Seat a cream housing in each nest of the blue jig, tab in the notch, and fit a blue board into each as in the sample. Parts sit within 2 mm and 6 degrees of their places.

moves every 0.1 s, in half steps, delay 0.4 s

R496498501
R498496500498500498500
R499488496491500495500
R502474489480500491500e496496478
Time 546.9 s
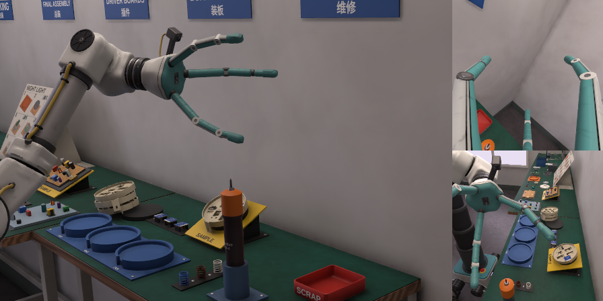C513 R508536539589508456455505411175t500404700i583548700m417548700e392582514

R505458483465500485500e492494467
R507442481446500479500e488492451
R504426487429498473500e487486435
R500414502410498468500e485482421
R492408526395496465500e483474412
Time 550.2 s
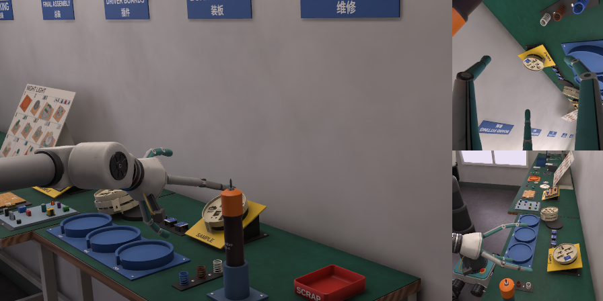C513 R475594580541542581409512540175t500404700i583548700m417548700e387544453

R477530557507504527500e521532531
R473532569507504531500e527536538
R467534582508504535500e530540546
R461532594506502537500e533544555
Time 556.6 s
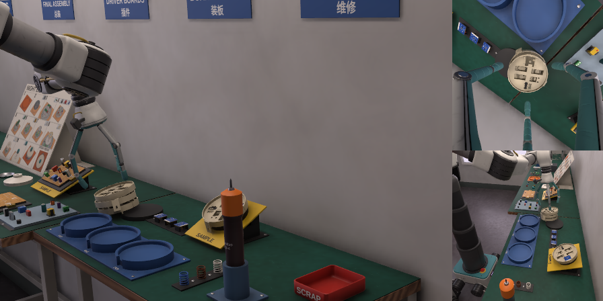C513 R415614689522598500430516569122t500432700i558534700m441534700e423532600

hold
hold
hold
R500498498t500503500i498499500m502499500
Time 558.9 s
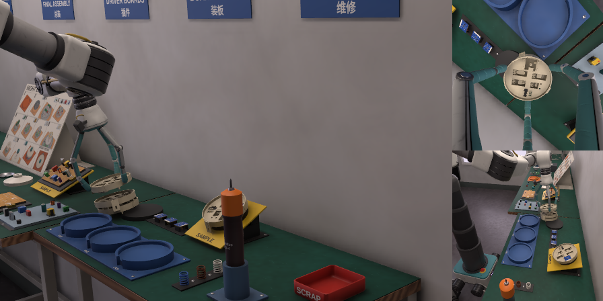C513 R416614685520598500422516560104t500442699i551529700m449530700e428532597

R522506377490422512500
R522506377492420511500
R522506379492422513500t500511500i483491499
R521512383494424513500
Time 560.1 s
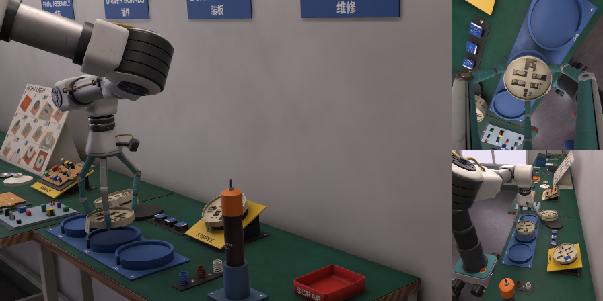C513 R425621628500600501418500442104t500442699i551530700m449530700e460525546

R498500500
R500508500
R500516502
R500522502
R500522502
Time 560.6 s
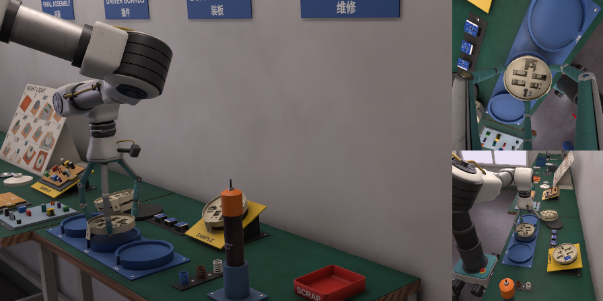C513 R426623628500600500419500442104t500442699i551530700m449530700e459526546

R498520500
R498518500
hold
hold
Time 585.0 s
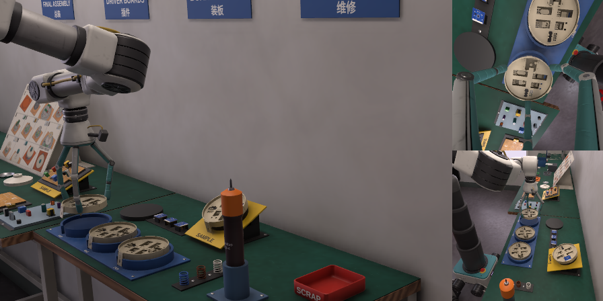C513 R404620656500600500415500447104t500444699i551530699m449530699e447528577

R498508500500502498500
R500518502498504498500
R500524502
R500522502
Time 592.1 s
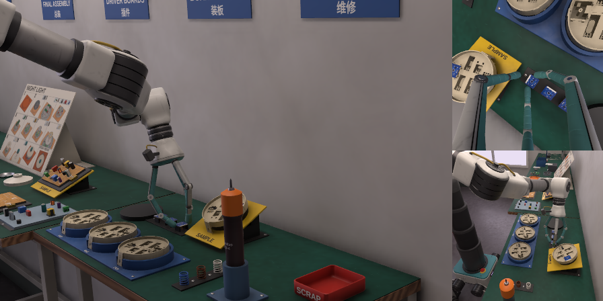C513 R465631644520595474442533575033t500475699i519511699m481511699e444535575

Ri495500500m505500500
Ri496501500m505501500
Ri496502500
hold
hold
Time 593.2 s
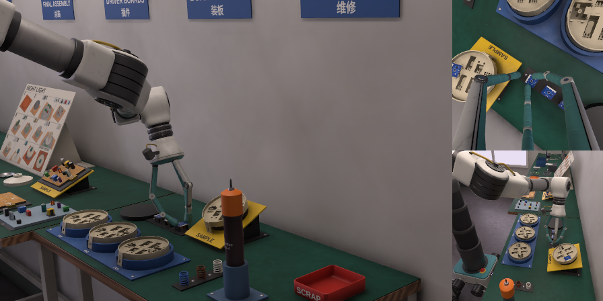C513 R465630644520595474442533575028t500475699i515510701m485510700e445535575

R398486424498472500500e527512429
R389494419498468500500e519516432
R389498419498468500500e512516439
R396502424498470500500e506516450
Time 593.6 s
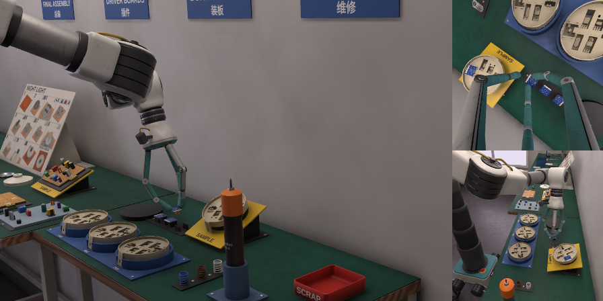C513 R463620642521595476440532573028t500475699i515510701m485510701e449531570

R422516444498478500500
R452528467
R477526486498496500500
R491514497
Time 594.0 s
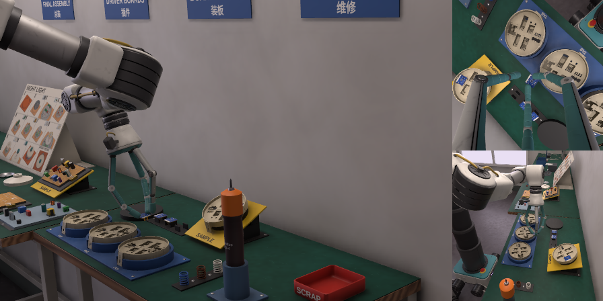C513 R445619629525594479428533561028t500475699i515510701m485510701e453533558

hold
hold
R498498500
hold
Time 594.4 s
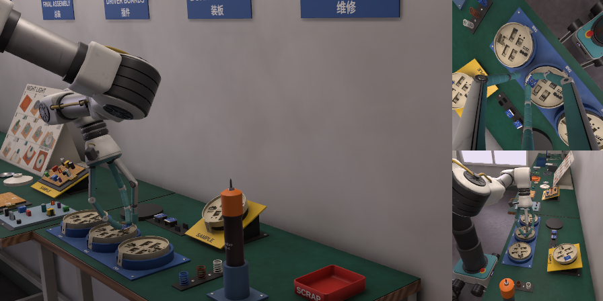C513 R435623621528594481422533553028t500475699i515510701m485510701e453536554

hold
R498500500500498498500
R498504500499498496500
R498508500
R498512500
R496514501
R496514501i498500499
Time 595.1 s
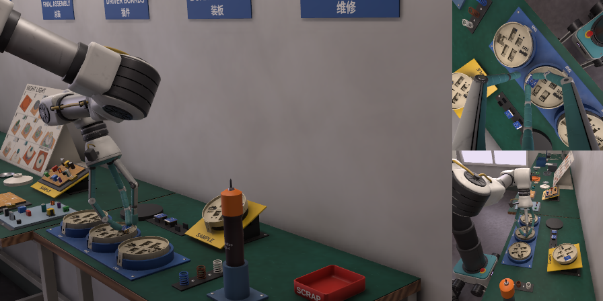C513 R435623621527594481422533553028t500475699i515510701m485510701e452536554

Rm503500499
hold
Rm502499500
hold
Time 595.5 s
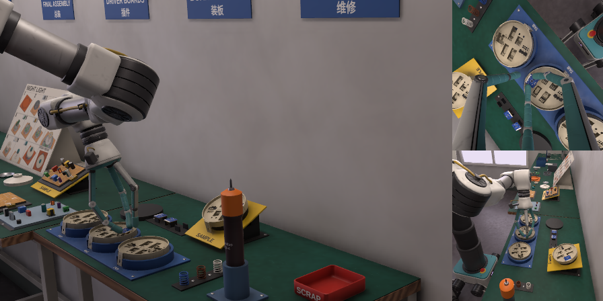C513 R435625621529594481422535552028t500475699i515510701m485510701e452537554

Ri498500500
Ri503502500m497502500
hold
Rm498502499
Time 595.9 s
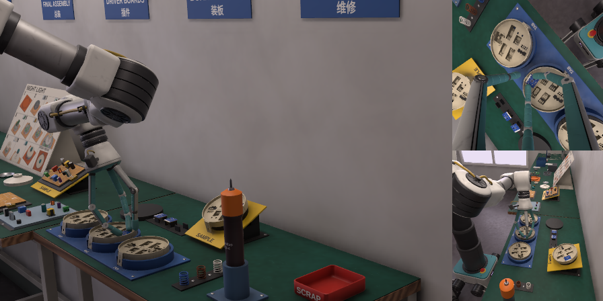C513 R435626622529594481422535552028t500475699i516510700m485510700e451538554

Ri501500500m499501500
Rm499500499
Ri500499499
hold
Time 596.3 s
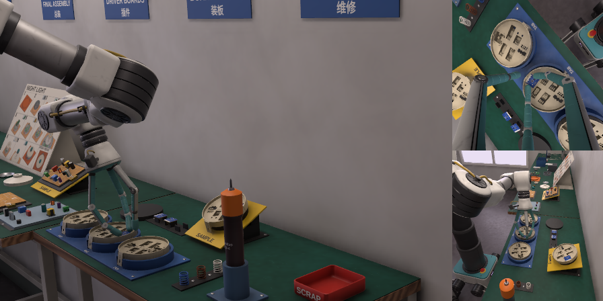C513 R435626622529594481422535552031t500475699i518512700m483511701e451538554

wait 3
R498474502504506497500
R501454506508514497500
R505452515518536497500
R506470525528556497500
R509488531534572498500
R510494535538578498500
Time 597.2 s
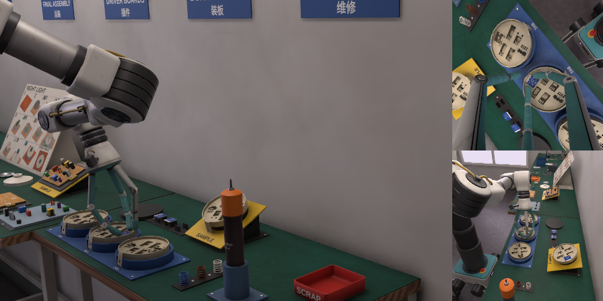C513 R435626622529594481422535553032t500475699i519511699m482511700e451538554

R510498535538582500500e488530474
R510498535536582500500
R512498535535582502500
R510498535533580505500
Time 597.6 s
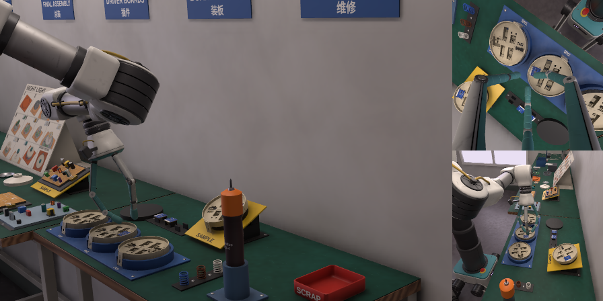C513 R436620625526596487441527576032t500475699i519511699m482511700e451539551

R510498535534580507500
R509498533534582509500
R509498533532582511500
R510498535531582513500
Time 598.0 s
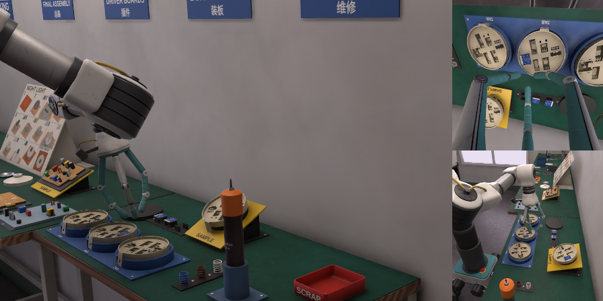C513 R438620631522597495479510597032t500475699i519511699m481511700e449544548

R510498535529582515500e472532488
R510498535529582517500
R512498535528582520500
R510500535524582522500
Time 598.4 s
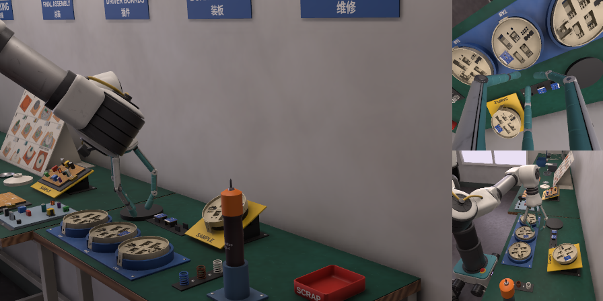C513 R440620638517598506533489594032t500475699i519511699m481511700e444551545

R510504535518582525500
R512506537515582528500
R512508538511580533500e466524528
R512508537508580533500e469518534
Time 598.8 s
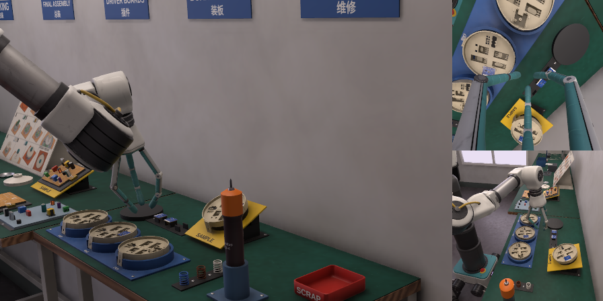C513 R442620644513598514570481569032t500475699i519511699m481511700e438557543

R512508537504580536500e470514539
R512508537502580536500e467512546
R512510538498580537500e468510550
R512512537496580535500e470506552
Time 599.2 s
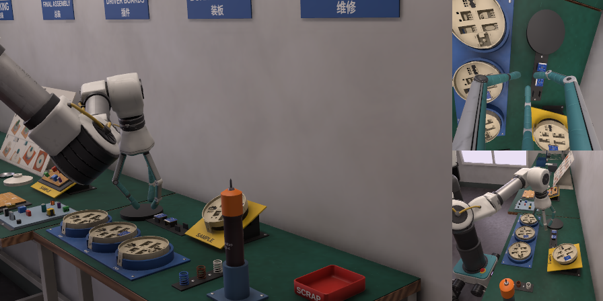C513 R444621651506598520596489526032t500475699i519511699m481511700e432563547

R510510537494580536500e473500555
R512508535491578534500
R509506531493566530500
R506506523494550523500
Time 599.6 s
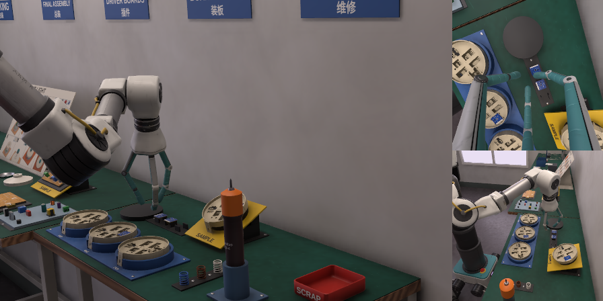C513 R446623658493597523595513473032t500475699i519511699m481511700e426565554

R502502514496528513500
hold
hold
hold
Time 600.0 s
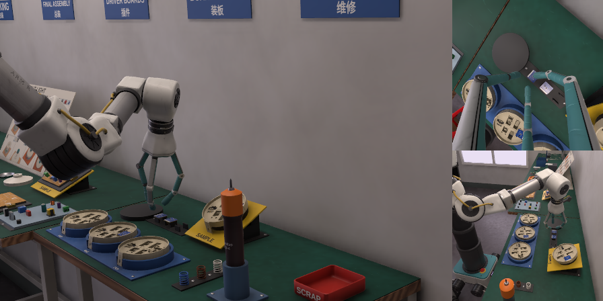C513 R448625664483596524569529433032t500475699i519511699m481511700e422565564

hold
R498498500500500500500
R498506500i503501500m497501500
R500520500502500500500
R500530500
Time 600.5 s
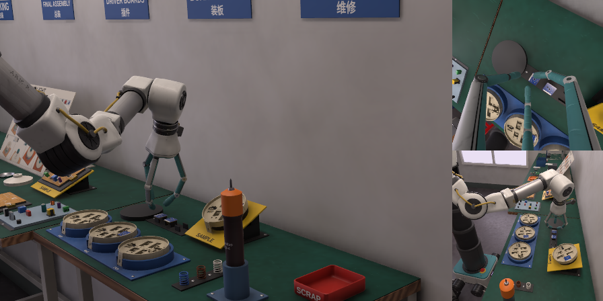C513 R448625666481595525558531425032t500475699i519511699m481511700e420564566

R500532498502500500500
R500524498
hold
hold
R496500501
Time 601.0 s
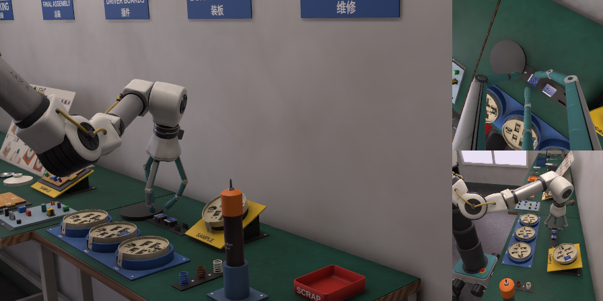C513 R448628666481595525558532425036t500475699i521512699m479512700e420564566

hold
hold
hold
Ri497498500m503498500
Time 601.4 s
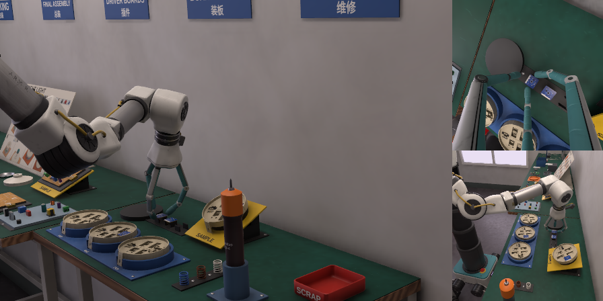C513 R448631666481595526558532425036t500475699i521512699m479513700e419565566

hold
Ri497498500m503498500
Ri496498500m504498500
Rm504498500
Ri496499500m504498500
Ri495500500m505498499
Ri495501500m506499498
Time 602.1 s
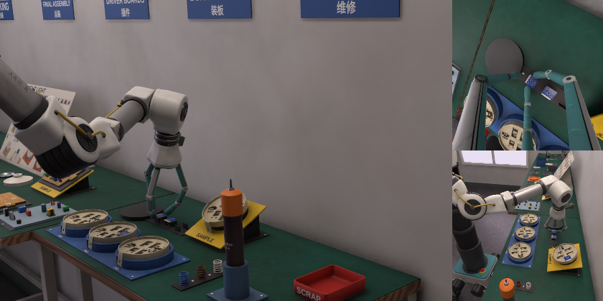C513 R448631666481595526558532425032t500475699i519510700m481511700e419565566

Ri496502500m506500498
Rm506502499
hold
hold
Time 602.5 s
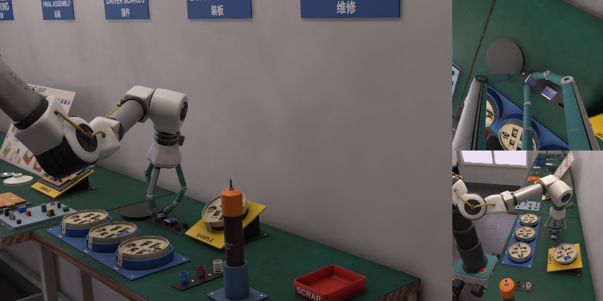C513 R448631666481595526558532425027t500475699i515508700m484508700e419565566

R498480500
R498458498500498500500
R496436499502494498500
R491428497501484494500
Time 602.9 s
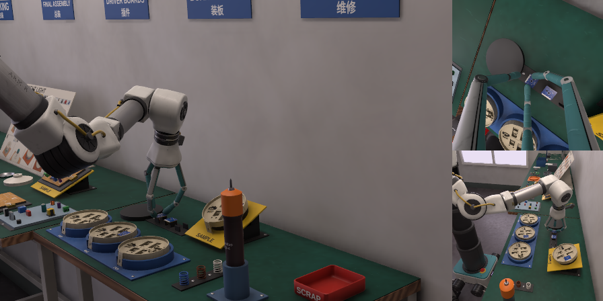C513 R448631666481595526558532425027t500475699i515509700m485509700e419565566

R483444495502464486500e525488492
R475466494502444477500
R470486491502430473500
R466494489502424473500
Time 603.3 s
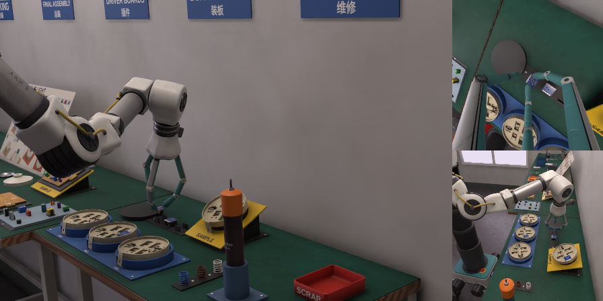C513 R448626666481595526559532426028t500475699i516510701m485510700e420565566

R465498487500422474500
R466498489500420476500
R468498489498420476500
R468498489496422478500e530480495
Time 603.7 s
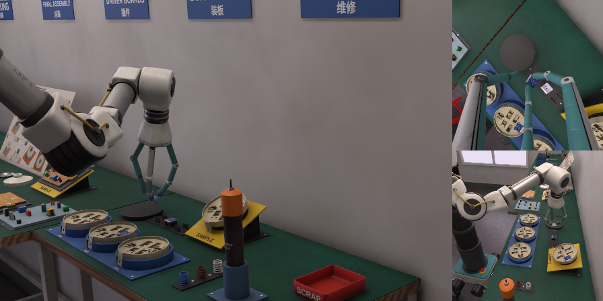C513 R445619664486597521584523450028t500475699i516510701m485510700e424563564

R466498489494422479500
R468496489492422479500
R465498487493420481500
R466498489491420483500
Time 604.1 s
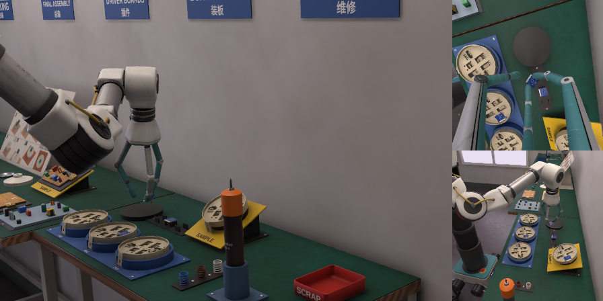C513 R440619662492598515599509495028t500475699i516510701m485510700e427562562

R465498487489420484500
R468496489487420484500
R468498489486420486500e523470514
R468498489486420488500e521468519
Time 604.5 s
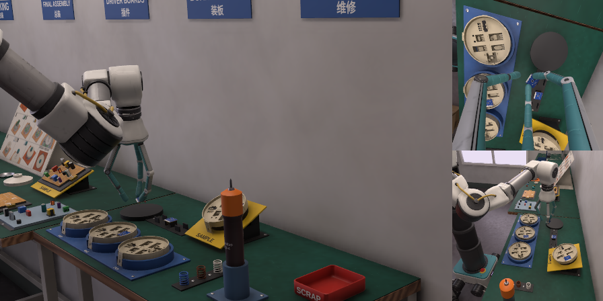C513 R436619660498600510594499535028t500475699i516510701m485510700e431558562

R466500489484420488500e519468519
R466498489484420488500
R466498489482420491500
R466498489480420491500
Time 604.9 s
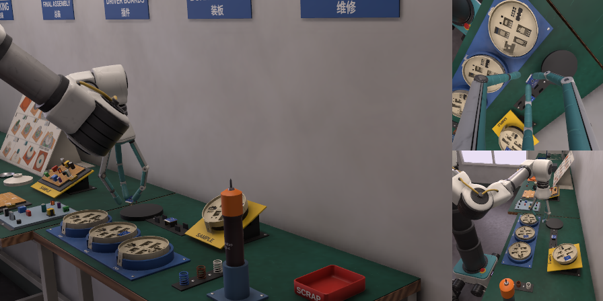C513 R430619657505600502562495578028t500475699i516510701m485510700e435554564

R468498489479420493500
R466498489477422494500
R468498489475422496500
R466498489475422496500
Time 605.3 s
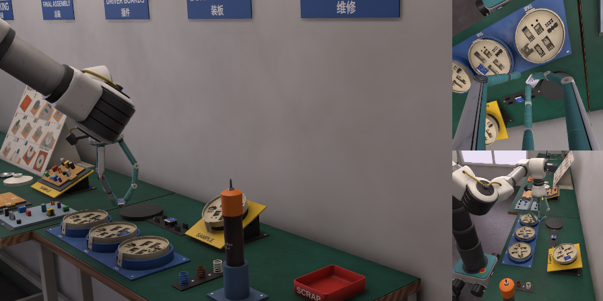C513 R425619655512599497519501598028t500475699i516510701m485510700e438549567

R466500489473422498500
R468500489471422499500e500466538
R468500489470424501500
R470502489472430501500
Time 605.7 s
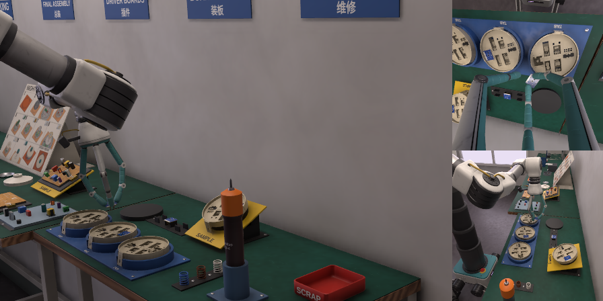C513 R421619653518598491478513597028t500475699i516510701m485510700e438544573

R476514492478448502500
R485528494486468500500
R494526499
hold
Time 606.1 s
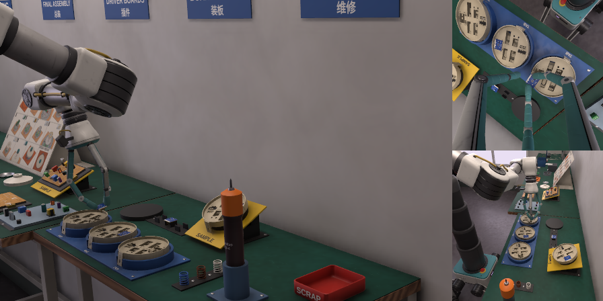C513 R416619650525596484434529569028t500475699i516510701m485510700e438539579

hold
hold
hold
R498500500498498500500
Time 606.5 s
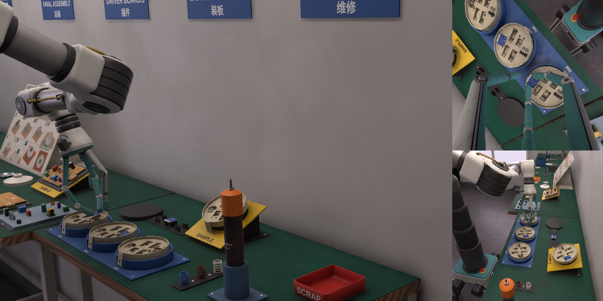C513 R414622649528594481422534553028t500475699i516510701m485510700e436538583

R498504500498496500500
R498508500498496498500
R498512502
R496514501
R496514501
hold
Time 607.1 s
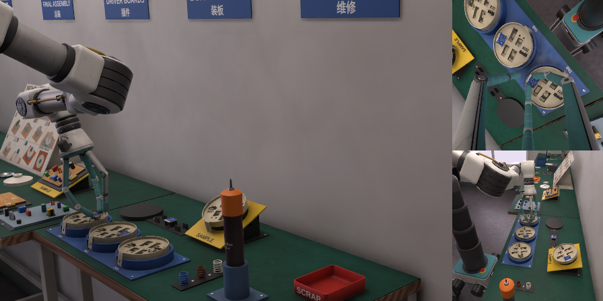C513 R414623649528594481421534552028t500475699i516510701m485510700e436538583

R498504500
hold
hold
hold
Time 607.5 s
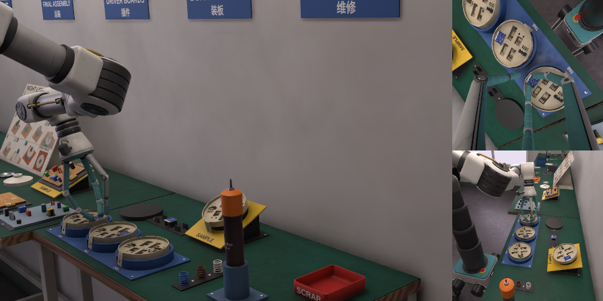C513 R414626649529594481421535551028t500475699i516510701m485510700e435539584

Ri503502500m496502500
Rm497502500
Ri503501499m497502500
Ri503502500m499500500
Ri503501500
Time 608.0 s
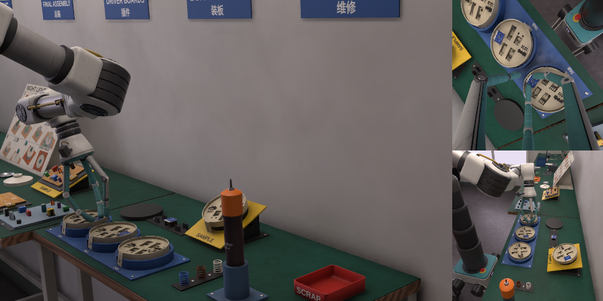C513 R414626649529594481421535551028t500475699i516510701m485510700e435539584

Rm499499500
hold
hold
hold
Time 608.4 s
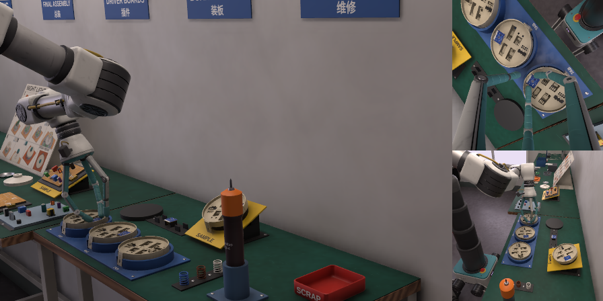C513 R414626649529594481421535551034t500475699i520513700m482512700e435539584

R500476500502502500500m499500500
R506456501504510501500i500500499
R522452500516530501500
R541468501527550502500
R553484501533564501500
R557494503535570502500
R557496501535572504500e527520431
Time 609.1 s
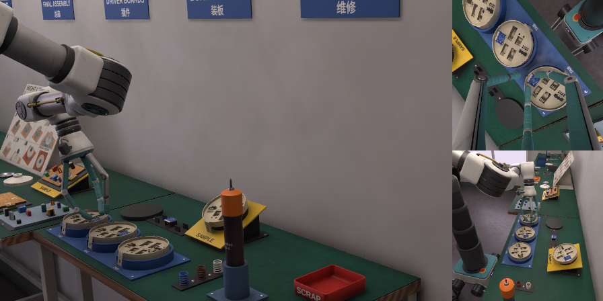C513 R414623649528594481422534553035t500475699i521513700m481511700e436538583

R559498502536574506500e525520429
R559498502534574511500
R557498503531574513500
R557500503525574514500
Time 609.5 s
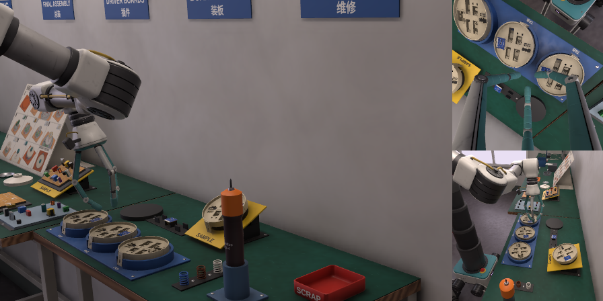C513 R422620650522597489444522580035t500475699i521513699m481511700e441540574

R560502504517574517500
R560506506507574519500
R558510509498574523500
R557514511488574524500
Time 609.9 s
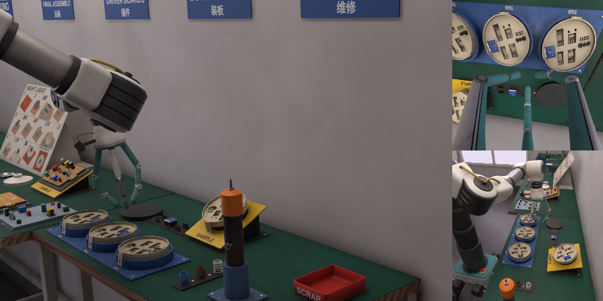C513 R430620651516599500478504597035t500475699i521513699m481511700e444544562

R557516511482572523500
R557516511475570522500
R552514510475566518500
R542512509476556514500
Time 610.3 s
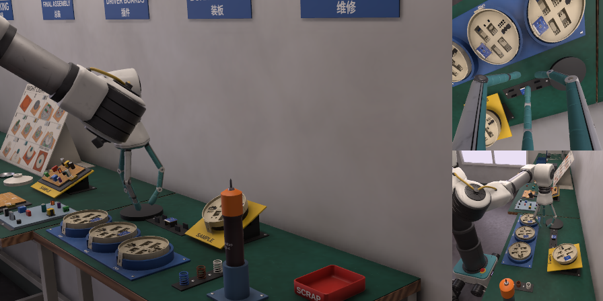C513 R442621652504600503528496596035t500475699i521513699m481511700e444547558

R529510505481542509500
R517504503489524506500
hold
hold
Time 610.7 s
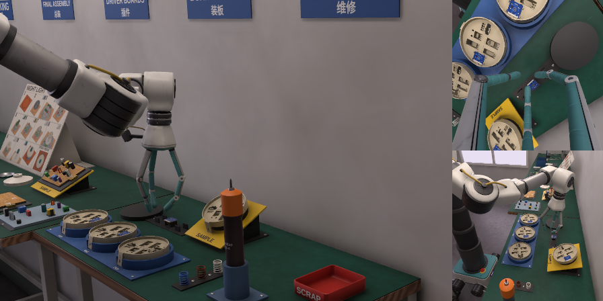C513 R451624653489599492564514575035t500475699i521513699m481511700e440545569

hold
hold
R500512500500500498500m498501500
R502524502501502496500e495498507
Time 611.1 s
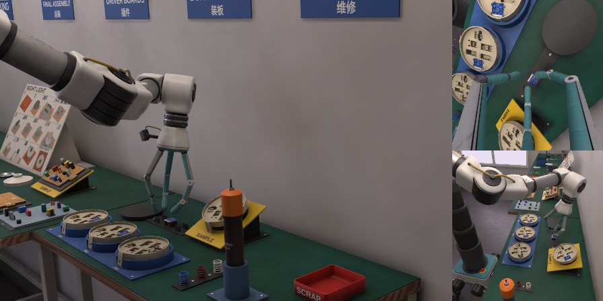C513 R454625653481597486576523560035t500475699i521513699m481511700e438542577

R502532502e491500510
R500528502e493500509
R498518500
hold
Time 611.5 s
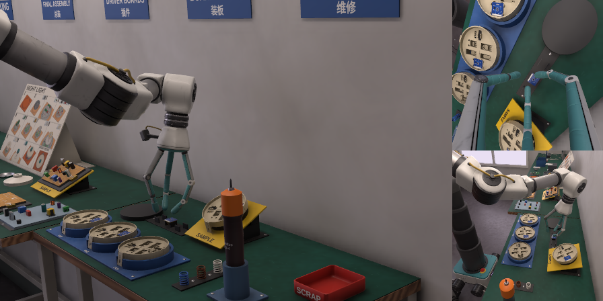C513 R455626653482597486576523560035t500475699i521513699m480512700e438542577

hold
hold
Ri498498501m504498500
hold
